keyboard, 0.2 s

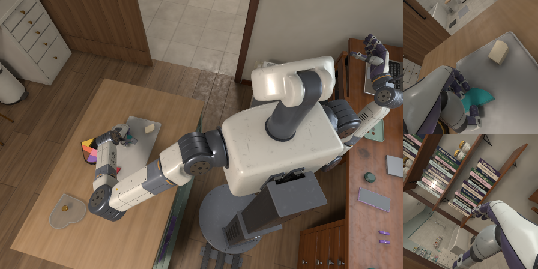R 610 696 723, -69 -9 72, 73 -3 69, 96, tips 15 -12 123, 21 106 124, 4 106 125, -13 107 122, -28 104 102. L -362 1154 549, 0 100 0, -5 0 -100, 19, tips 17 -22 107, 17 -69 108, 6 -44 75, -10 -40 66, -21 -39 60. Base. Camera 1164, 1 90 45, 100 -1 0

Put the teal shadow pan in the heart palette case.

L> x16 thumb 0 -3 -1 index 0 1 0 middle 0 0 -2 ring 0 0 -2 little 0 0 -1
